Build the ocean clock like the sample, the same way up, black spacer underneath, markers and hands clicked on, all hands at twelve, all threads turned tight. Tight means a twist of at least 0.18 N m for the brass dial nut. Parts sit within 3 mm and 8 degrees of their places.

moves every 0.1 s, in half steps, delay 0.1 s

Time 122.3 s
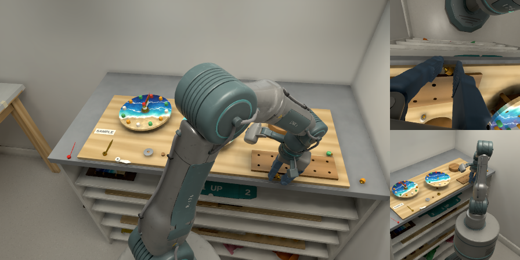C545 R555694384481598508409480537023e504573338

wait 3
R497500499500500500492
hold
hold
R497490499
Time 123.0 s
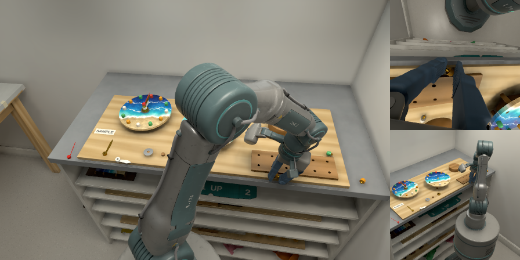C545 R555694384481598508409480537019e504573338

R497478504502500499500
R502468517503500496500
R507466533504498495500
R512472551504498495500
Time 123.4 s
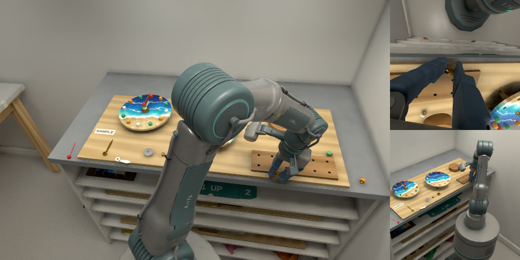C545 R556689387483598509409481537019e502572337

R513480561
R514486565
R515492567
R514496565
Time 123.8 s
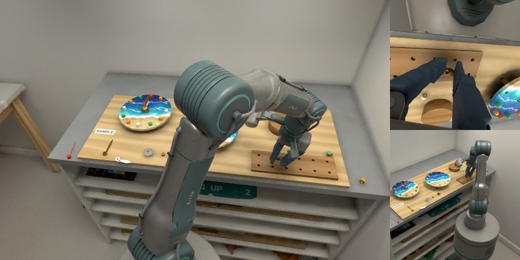C545 R559686400484598510409481536019e506575344

R512500566501502502500
R512506566
R513514561499500503500
R508522548499500503500
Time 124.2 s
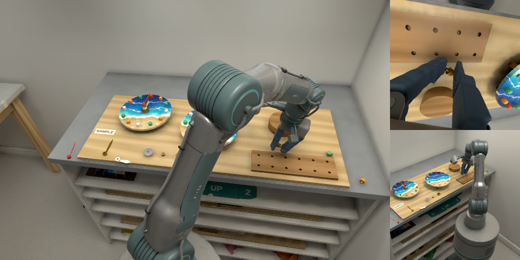C545 R562687415482598509409480537019e512581353

R505528534498500501500
R501524515498500501500
R500514504
R499506498
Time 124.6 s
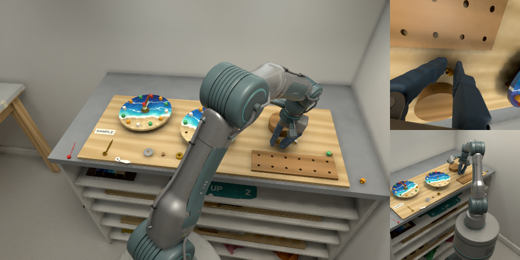C545 R564693421481598507409479537019e515585358

hold
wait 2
R497496499500500500510
R497496499500500500508
hold
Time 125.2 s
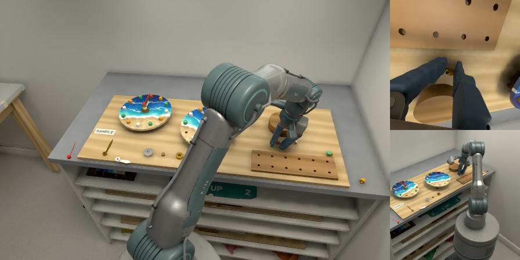C545 R564693421481598508409479537019e515585358

hold
R498488496
R498470496
R497460499498518496500
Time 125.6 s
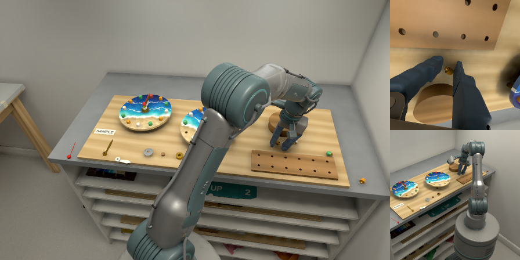C545 R564692421481598508409479537027e515584357

R498466501493550492500
R499476503491578489495
R501482504492594486500
R501484504496600487500
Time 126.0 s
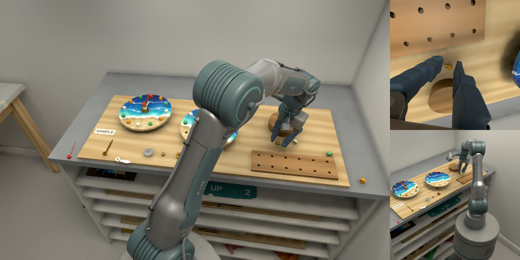C545 R564686421490599509431486572027e509580354

R498486503499602487500
R499486502502604490500
R501486504508604492500
R502488504514602493500
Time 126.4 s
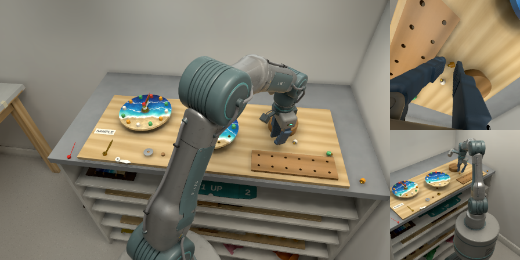C545 R564683423505599511500489599022e503577352

R501488504517602493500
R500490504518594495500
R499494506517582496500
R501504504514558497500
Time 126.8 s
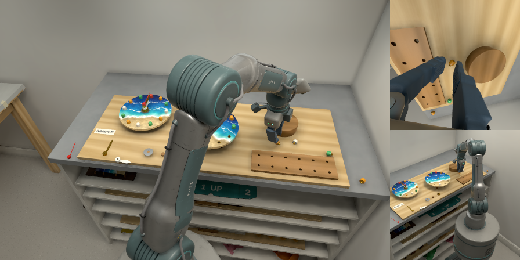C545 R565682424517597515564477573022e499574349

R503514502508528499500
R502516501
R500508500
hold
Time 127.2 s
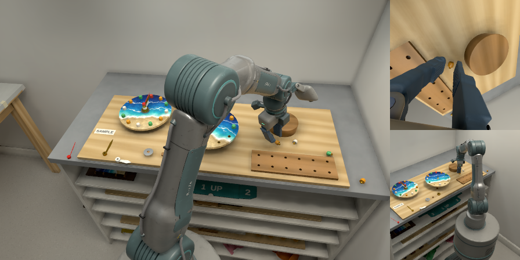C545 R566685425521596516577474558022e499575350

hold
R503512504
R508526507
R510532508
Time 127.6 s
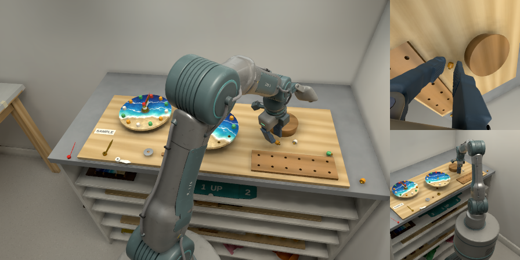C545 R566687425521597516577474559022e501576352

R507528504500502500500
R502526501
R498520499
R498510499
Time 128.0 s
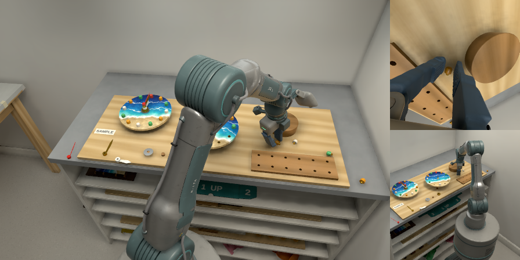C545 R568693426520597516577474558022e504578355

R498506499500500500490
hold
hold
hold
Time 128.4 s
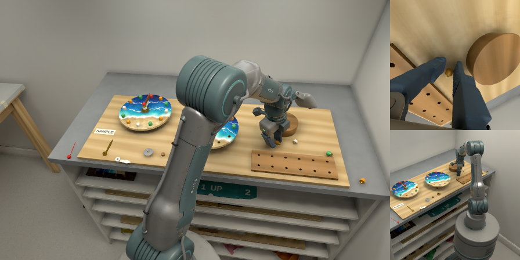C545 R568694426520597515577475558016e504578355

hold
hold
R498484499498500499496
R496460498499496497500
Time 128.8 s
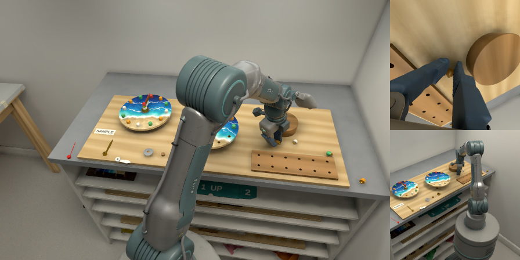C545 R568693426520597515577474558014e504578355

R483428498494478490500
R463410497487456481500
R437412498476432478500
R421428498464416475500
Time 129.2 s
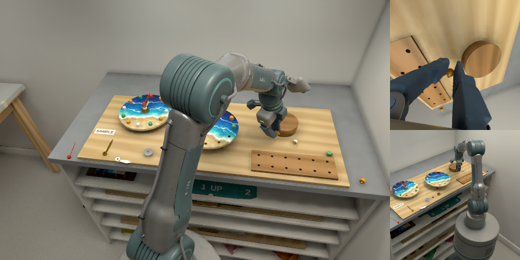C545 R560677426527595514552473581014e494572348

R419446498455410474500
R423460496450410476500
R428470495447412477500
R433476496446414477500
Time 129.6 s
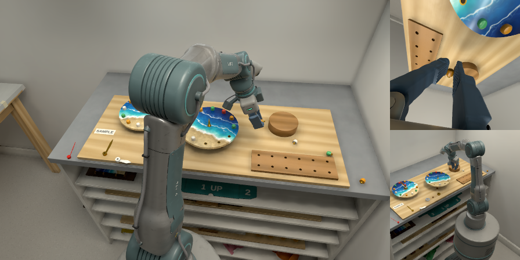C545 R544668426540592502486504599014e483569345

R435478496444416476500
R438480496441418475500
R439484498436420474500
R440486500434422474500
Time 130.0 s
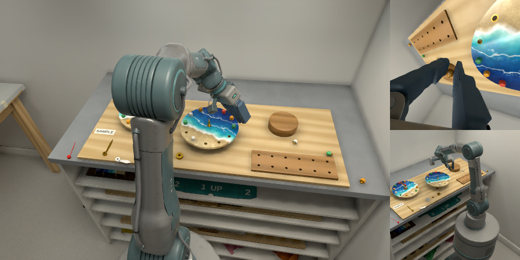C545 R530664425559581494438549561014e476569346

R441488500433426471500
R442488500432428470500
R441490501430430468500
R441490500427434466500
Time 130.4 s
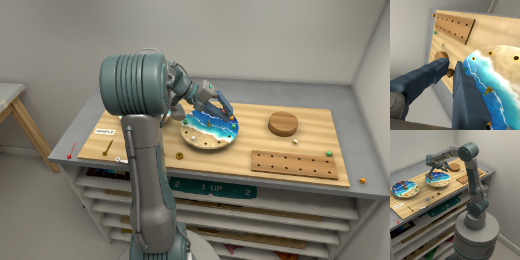C545 R518662426579562496438578490014e469570349

R439494502427436463500
R436496504426438460500
R434498505426442454500
R431502505427444451500
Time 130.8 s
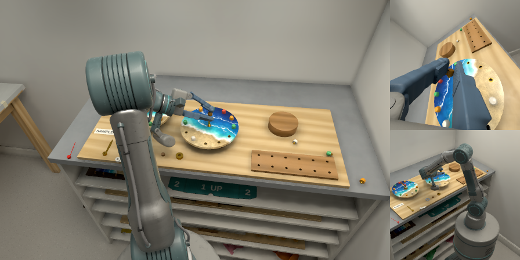C545 R504662427593536510482566427014e460572354

R428512506428446449500
R426520505429450447500
R439534506435460450500
R456544503446470456500
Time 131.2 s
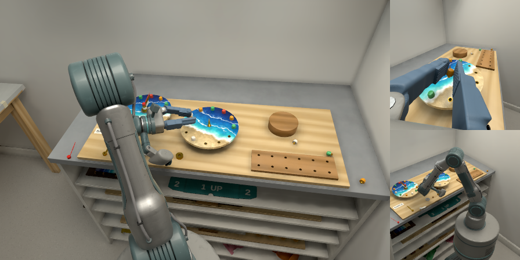C545 R488666428594510533531517407014e448578362

R478542500468484473500
R494530498
R503514499
R503504497
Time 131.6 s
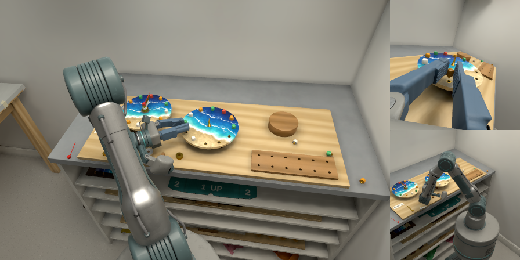C545 R485673429592504539539500408014e443584369

R502498496
hold
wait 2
R503498497
R505498498
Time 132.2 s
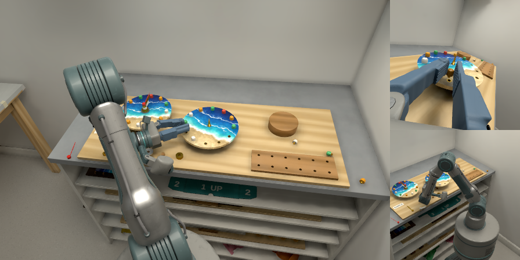C545 R485673429592504539539500408014e443584369

hold
hold
hold
R500502494
R499508491
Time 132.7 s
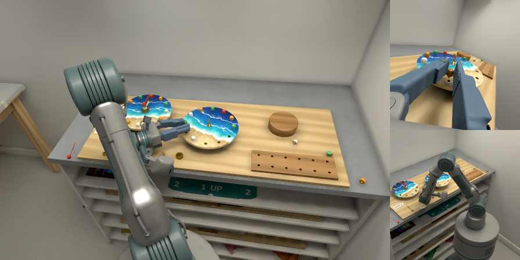C545 R486674429592504539539500408014e443584369

R500510494
R503510497
R503508499
R501506498
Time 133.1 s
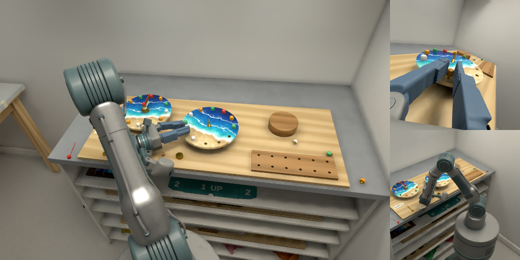C545 R486676428592504539539500408014e442586371

hold
hold
hold
R501496498
R501494498500500500510
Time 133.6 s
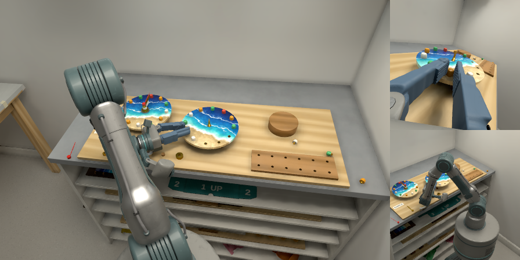C545 R486677428592504539539500408014e442586371

R501496498500500500507
hold
hold
R503494497
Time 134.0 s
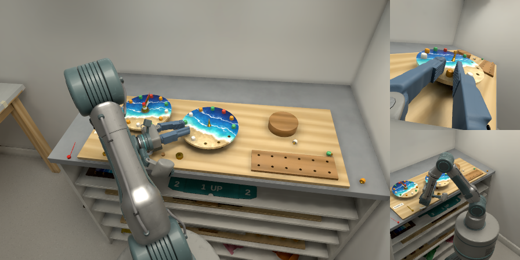C545 R486677428592504539539500408021e442586371

R505478493501500503500
R513462490504506506505
R544458483513526516500
R578464480524550528500
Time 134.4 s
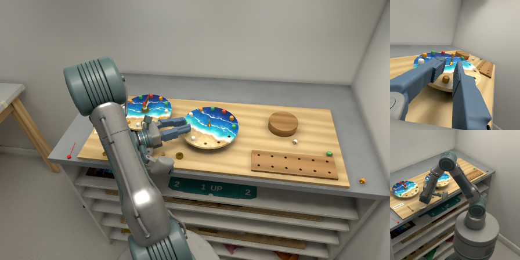C545 R490670426595508531531506405026e447581366

R605474480530568538496
R615484477534576543500
R612494478538580547500
R603500479542580546500
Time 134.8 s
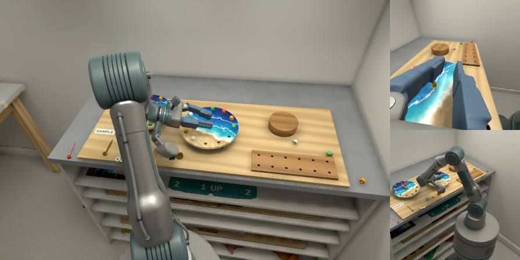C545 R512667422592536484472530409022e463577365

R599504484545576546500
R597506485545574546500
R594508488548574546500
R593510491550574544500
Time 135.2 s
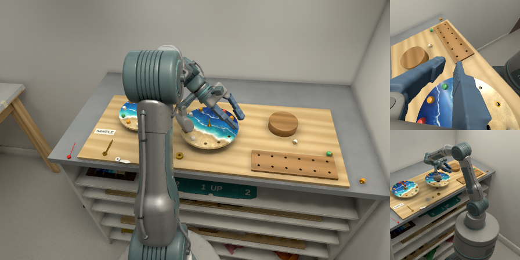C545 R533669420555573459419535454022e481577364

R597512495553574542500
R602514497554574539500
R608516500552572536500
R612518504553570534500
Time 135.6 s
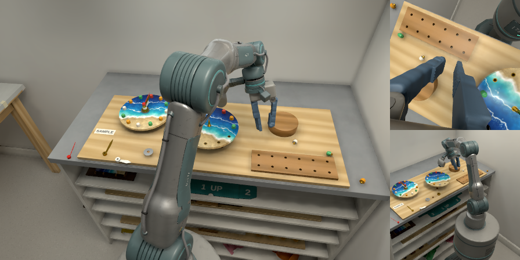C545 R556672420508596475402512516022e500580360

R614522506550564530500
R610528506543558527500
R589540507534546522500
R561548506524534518500
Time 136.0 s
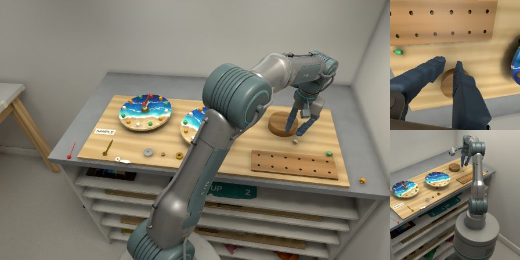C545 R580678421483598509419481555022e520587357

R525542505513518510500
R500532506506506503500
R492514503
R493504499
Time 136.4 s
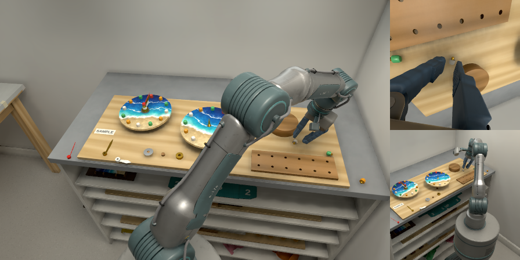C545 R583685423480596517425474560022e525591357

hold
hold
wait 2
R496498499
R494498500
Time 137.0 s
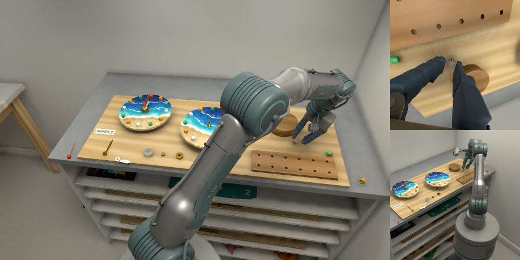C545 R583685422480597516425474560022e525590357

hold
hold
hold
R493508502500502500500
R490522505
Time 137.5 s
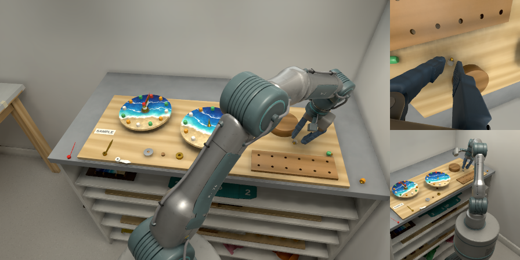C545 R582685423480597516425474560022e524590357

R490528505500502500500
R492526503500502500500
R494522500
R496520499
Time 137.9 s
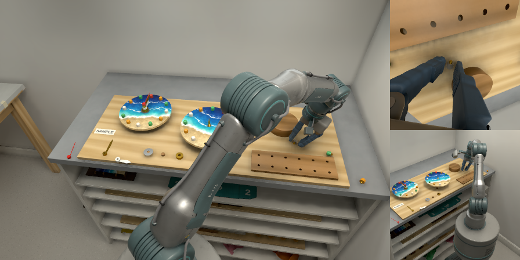C545 R581692424480597516426474562022e525592359

R499510499
hold
R497502500500500500491
hold
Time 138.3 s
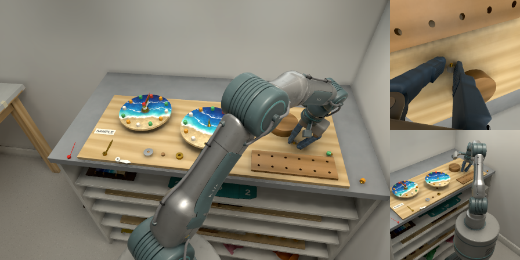C545 R581694424480597516426474562022e525592359

hold
hold
hold
hold
R497500497500500500497
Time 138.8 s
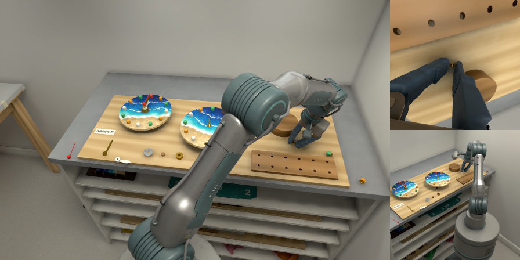C545 R581694424480597517426474562015e526592359

hold
hold
R500490497500504500500
R504480498500510500500
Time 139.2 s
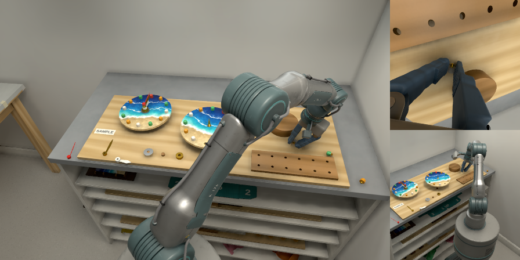C545 R581694424480597517426474563014e525592359

R524474500500534497500
R543480499500560497500
R548496498501566498500
R542510498502558501500
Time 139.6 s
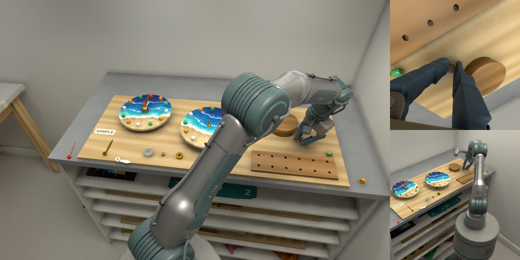C545 R589691424488597523453475584014e526591357

R524516499499534502500
R506514500500512500500
R498506500
hold
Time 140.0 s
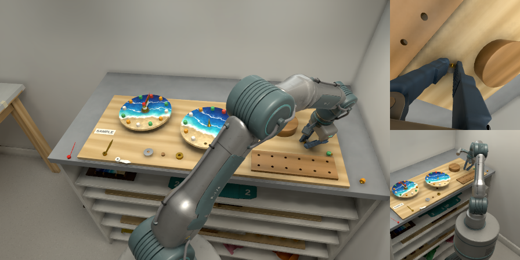C545 R592694424491597524467474591014e528592357

hold
R498496500500500500508
hold
hold
hold
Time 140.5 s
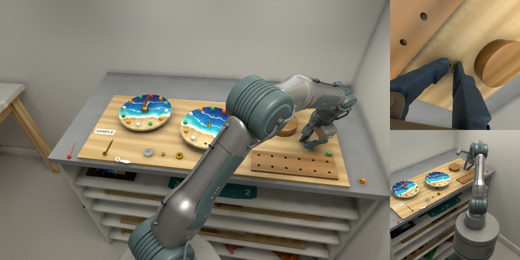C545 R592693424491597525467474591022e527592357

R498498498
R498482498
R498466498500494498500
R498462498500468492500
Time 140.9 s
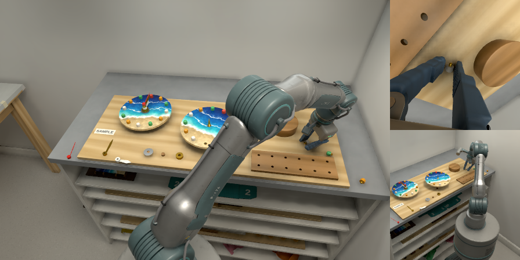C545 R593691424491597524466474591022e527591356

R498472500497440485503
R502482501496418480500
R501486498494406479500
R502488497491402481496
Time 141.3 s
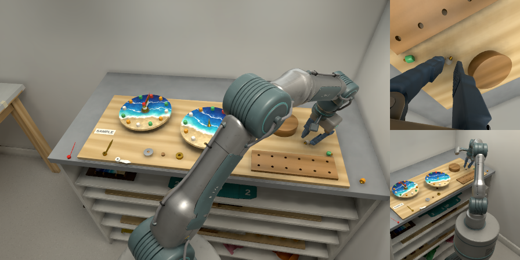C545 R593686424493598518426483565025e526592358

R501488499491402484500
R502490499492402486500
R501490497490402489500
R502490496487400491500
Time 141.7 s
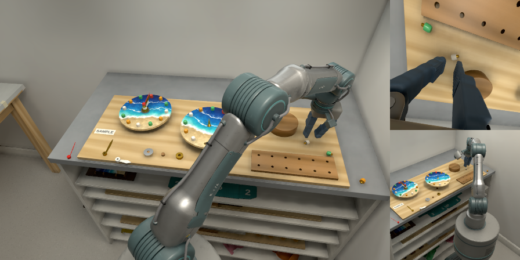C545 R594685424496600507400496498021e526594361

R500490498487400493500
R503490497487402496500
R502490496486402497500
R502492497483402500500
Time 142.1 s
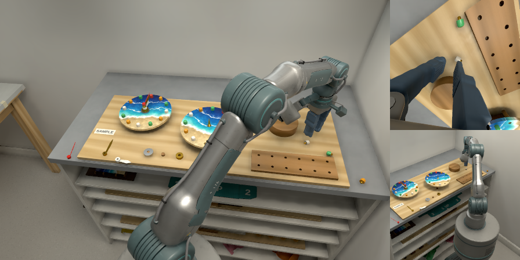C545 R595683424499600496427496431021e526596365

R501492499480402502500
R503492498480402506500
R503492497479404507500
R503494495480416509500
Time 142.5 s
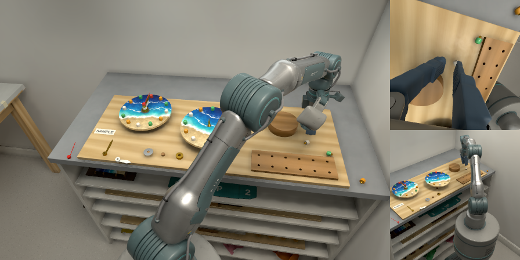C545 R595682424505598483492484402021e525599370

R502498496483432508500
R500510494490460506500
R499518494496486501500
R501512494
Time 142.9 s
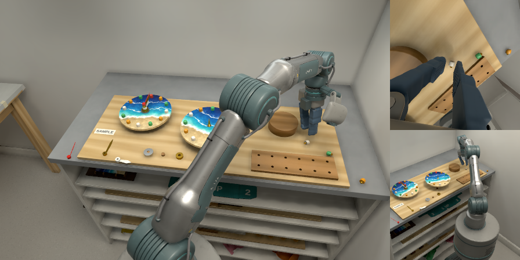C545 R596684423509597476534474409021e525601372

R499502496
R496496497
hold
R498500498
